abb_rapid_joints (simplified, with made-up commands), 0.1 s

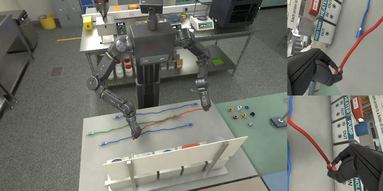R joints 18 46 -47 106 16 -51 4, 489 -214 939, 25 -34 -91, 74 67 -4, 6, tips 13 26 104, 15 50 105, 5 38 53, -9 36 47, -18 35 43. L joints -25 47 -8 123 6 -55 11, 372 337 944, 10 41 -91, -94 34 5, 5, tips 13 -28 104, 13 -52 105, 5 -38 53, -9 -35 47, -18 -35 43. Torso joints 909. Base. Camera 1070 -240 1932, -68 11 -72, 19 98 -3
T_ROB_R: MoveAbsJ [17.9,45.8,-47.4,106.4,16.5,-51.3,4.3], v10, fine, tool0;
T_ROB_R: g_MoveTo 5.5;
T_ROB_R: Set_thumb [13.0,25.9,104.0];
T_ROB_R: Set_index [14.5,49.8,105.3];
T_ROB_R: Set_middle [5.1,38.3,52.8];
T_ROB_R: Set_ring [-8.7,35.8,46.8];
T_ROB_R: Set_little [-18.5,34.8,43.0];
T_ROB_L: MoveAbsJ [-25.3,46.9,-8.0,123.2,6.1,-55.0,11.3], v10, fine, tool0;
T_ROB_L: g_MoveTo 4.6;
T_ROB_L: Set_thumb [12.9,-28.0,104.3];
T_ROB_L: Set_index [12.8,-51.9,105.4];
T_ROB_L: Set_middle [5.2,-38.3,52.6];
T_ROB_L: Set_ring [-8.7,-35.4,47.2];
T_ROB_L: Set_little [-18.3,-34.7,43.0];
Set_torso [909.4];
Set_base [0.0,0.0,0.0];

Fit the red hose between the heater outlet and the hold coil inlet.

T_ROB_R: MoveAbsJ [23.0,55.4,-50.2,108.1,38.3,-45.9,-9.6], v400, fine, tool0;
T_ROB_R: g_MoveTo 0.0;
T_ROB_R: Set_thumb [16.4,49.8,94.1];
T_ROB_R: Set_index [17.3,26.3,94.0];
T_ROB_R: Set_middle [5.1,38.3,52.7];
T_ROB_R: Set_ring [-9.1,36.2,46.5];
T_ROB_R: Set_little [-18.0,34.1,43.7];
T_ROB_L: MoveAbsJ [-11.0,54.3,-18.1,119.6,25.0,-51.0,-2.1], v600, fine, tool0;
T_ROB_L: g_MoveTo 0.0;
T_ROB_L: Set_thumb [15.7,-52.0,93.3];
T_ROB_L: Set_index [17.8,-27.1,94.3];
T_ROB_L: Set_middle [5.2,-38.3,52.5];
T_ROB_L: Set_ring [-9.0,-35.8,47.3];
T_ROB_L: Set_little [-18.0,-34.8,43.0];
Set_base [-0.1,0.1,0.0];
